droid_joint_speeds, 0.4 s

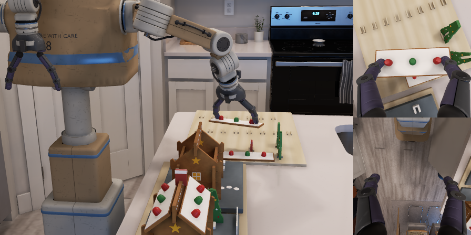R joints 127 -13 -106 79 -73 39 92, 347 7 290, 0 0 -100, 0 100 0, 126, tips 0 -74 146, 0 74 147. L joints 97 8 111 116 44 16 37, 100 575 128, -48 15 -86, 30 95 0, 114, tips 0 67 147, 0 -64 147. Torso joints 650. Base. Camera 1588 587 604, -94 -13 -30, -13 99 -2

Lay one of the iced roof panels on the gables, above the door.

[0.00, -0.01, 0.00, -0.01, 0.00, 0.00, 0.00, 0.00, 0.000, 0.000, 0.000, 0.000, 0.000, 0.000, 0.44, -0.26, -0.18, -0.18, 0.31, -0.01, -0.86, 0.21, 0.000, 0.000, 0.000, 0.000, 0.000, 0.000, 0.000, 0.000, 0.000, 0.000]
